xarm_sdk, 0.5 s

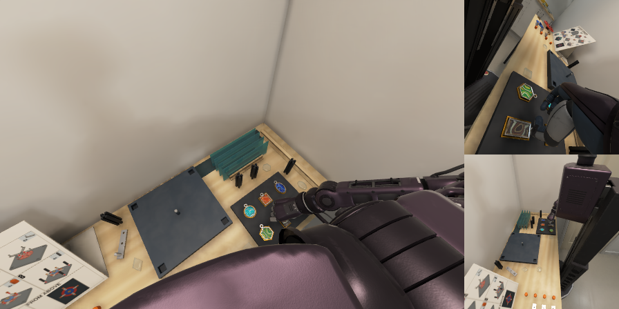R 206 -232 912, 12 -1 -99, 10 99 0, 5, tips 14 27 91, 15 52 92, 5 37 62, -8 34 55, -18 33 50. Base. Camera 119 -36 1553, 50 -17 -85, -33 -95 -1
arm.set_servo_cartesian([206.4, -231.7, 912.0, 179.8, 6.8, 174.2])
arm.set_gripper_position(54)
arm.move_thumb(14.5, 26.7, 90.7)
arm.move_index(15.0, 52.1, 91.7)
arm.move_middle(5.4, 36.8, 62.4)
arm.move_ring(-8.1, 33.9, 55.3)
arm.move_little(-17.7, 33.0, 49.8)
base.move(0.0, 0.0, 0.0)

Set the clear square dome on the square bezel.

arm.set_servo_cartesian([202.2, -225.2, 914.6, 179.9, 7.0, 174.2])
arm.move_thumb(14.9, 27.3, 90.5)
arm.move_index(14.5, 51.9, 91.6)
arm.move_ring(-8.1, 34.0, 54.8)
arm.move_little(-17.2, 33.1, 49.1)
base.move(-33.0, 113.3, -10.3)
